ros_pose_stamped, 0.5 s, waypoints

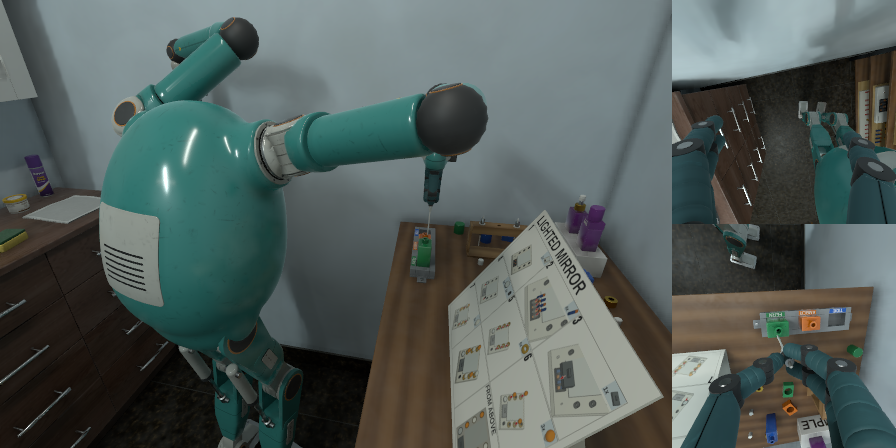R 291 -451 215, 12 4 -99, 96 24 13, 0, tips 0 -8 145, 12 7 146, -12 9 147. L 283 330 319, 0 0 -100, 0 -100 0, 126, tips 0 75 145, 12 -74 147, -12 -74 147. Base. Camera -540 -643 559, 78 44 -45, 48 -88 -3
right_pose: {position: {x: 0.2905, y: -0.4513, z: 0.2149}, orientation: {x: 0.612, y: 0.788, z: 0.052, w: 0.038}}
right_gripper: {position: 0.0000}
right_thumb: {thumb_x: 0.0000, thumb_y: -0.0082, thumb_z: 0.1454}
right_index: {index_x: 0.0115, index_y: 0.0074, index_z: 0.1461}
right_middle: {middle_x: -0.0115, middle_y: 0.0092, middle_z: 0.1471}
left_pose: {position: {x: 0.2826, y: 0.3297, z: 0.3190}, orientation: {x: 1.000, y: 0.000, z: 0.002, w: 0.002}}
left_gripper: {position: 0.1261}
left_thumb: {thumb_x: 0.0000, thumb_y: 0.0751, thumb_z: 0.1455}
left_index: {index_x: 0.0115, index_y: -0.0741, index_z: 0.1465}
left_middle: {middle_x: -0.0115, middle_y: -0.0741, middle_z: 0.1465}
base: {forward: 0.0000, left: 0.0000, turn_left: 0.000}

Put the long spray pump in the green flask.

right_pose: {position: {x: 0.2882, y: -0.4478, z: 0.2097}, orientation: {x: 0.611, y: 0.787, z: 0.071, w: 0.051}}
right_thumb: {thumb_x: 0.0000, thumb_y: -0.0042, thumb_z: 0.1437}
right_index: {index_x: 0.0115, index_y: 0.0045, index_z: 0.1457}
right_middle: {middle_x: -0.0115, middle_y: 0.0043, middle_z: 0.1451}
base: {forward: -0.0002, left: 0.0000, turn_left: 0.000}
